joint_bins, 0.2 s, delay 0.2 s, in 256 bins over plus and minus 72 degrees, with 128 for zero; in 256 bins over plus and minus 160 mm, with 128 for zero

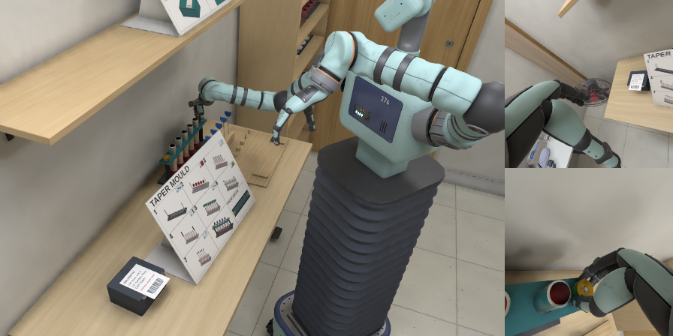R joints 5 37 29 82 31 -108 101, 309 -673 127, 1 0 -100, -14 -99 -1, 20, tips 12 22 104, 21 54 105, 5 56 105. L joints 123 64 -86 108 122 -96 100, 440 114 551, 0 0 -100, -100 0 0, 81, tips 13 10 103, 18 -89 104, 3 -90 105. Torso joints 429. Base. Camera 949 743 1067, -43 -67 -61, -86 51 5

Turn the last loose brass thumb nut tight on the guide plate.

111 138 122 137 144 157 92 77 128 127 129 128 130 128 129 129 128 128 128 128 128 128 128 128 255 128 128 128 128 128 128 128 128 128 128 128 128 128
